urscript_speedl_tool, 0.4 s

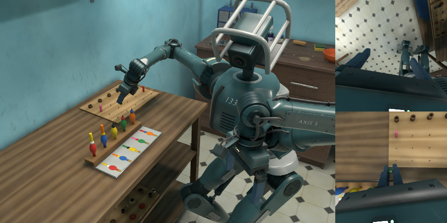R -233 693 1220, -47 86 18, 36 0 93, 11. L 175 540 536, 0 100 0, -33 0 94, 110. Base. Camera 822, -1 53 85, 100 2 0

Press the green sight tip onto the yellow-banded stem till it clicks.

speedl(in_tool([-0.046, -0.218, -0.094, 0.11, 0.00, -0.18]), a=5) # right
rq_move(255) # right
speedl(in_tool([0.000, 0.000, 0.000, 0.00, 0.00, 0.00]), a=5) # left
rq_move(0) # left
set_base([0.000, 0.000, 0.000])
